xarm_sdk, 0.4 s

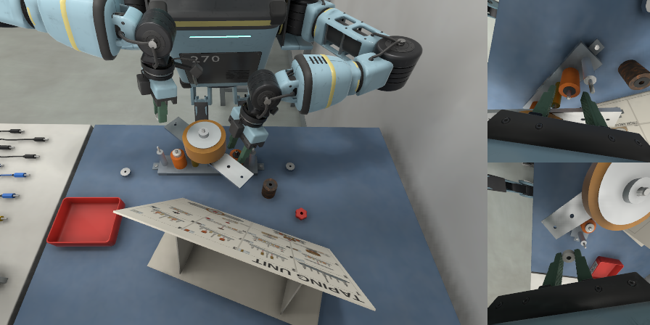R 369 -168 175, 9 -20 -98, 92 40 0, 22. L 438 27 81, 14 -30 -94, 92 40 1, 49. Base. Camera 837 -9 652, -53 8 -84, 9 100 4
right.set_servo_cartesian([368.9, -168.5, 175.1, -179.9, 12.4, 113.7])
right.set_gripper_position(173)
left.set_servo_cartesian([437.6, 27.3, 81.0, 179.4, 19.3, 113.5])
left.set_gripper_position(375)
base.move(0.0, 0.0, 0.0)

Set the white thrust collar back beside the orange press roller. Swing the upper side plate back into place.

right.set_servo_cartesian([401.8, -74.4, 210.6, -179.8, 12.5, 113.8])
right.set_gripper_position(0)
left.set_servo_cartesian([466.2, 75.7, 134.2, 179.4, 19.2, 113.6])
base.move(0.0, 0.1, 0.0)
